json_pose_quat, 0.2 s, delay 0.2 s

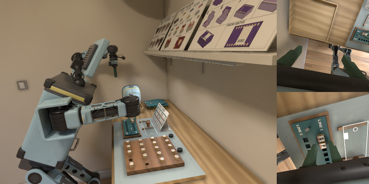R 434 82 69, 0 0 -100, 100 -2 0, 32. L 358 394 352, 0 0 -100, 0 -100 0, 110. Base. Camera 326 -1093 554, 14 96 -24, 98 -16 -8
{"right": {"position": [0.434, 0.082, 0.069], "rotation": [0.001, -0.713, -0.702, 0.002], "gripper": 0.032}, "left": {"position": [0.358, 0.394, 0.352], "rotation": [0.000, 1.000, 0.000, 0.000], "gripper": 0.110}, "base": [0.000, 0.000, 0.000]}

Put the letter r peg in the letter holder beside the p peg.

{"right": {"position": [0.428, 0.058, 0.104], "rotation": [0.001, -0.713, -0.701, 0.002]}}
